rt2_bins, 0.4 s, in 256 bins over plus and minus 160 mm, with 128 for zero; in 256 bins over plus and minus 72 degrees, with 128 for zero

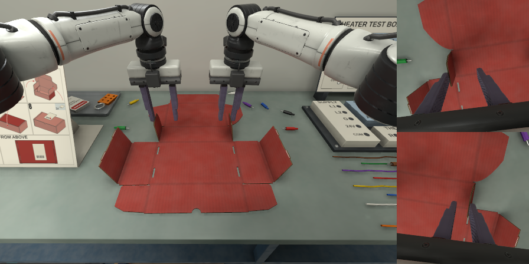R 614 -88 88, 1 4 -100, 1 -100 -4, 28. L 611 108 89, 1 -3 -100, 2 -100 3, 61. Base. Head 0 42. Camera 151 0 435, 74 0 -67, 0 -100 0

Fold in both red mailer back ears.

0 128 129 128 128 128 128 228 128 128 128 128 128 128 227 128 128 128 128 128
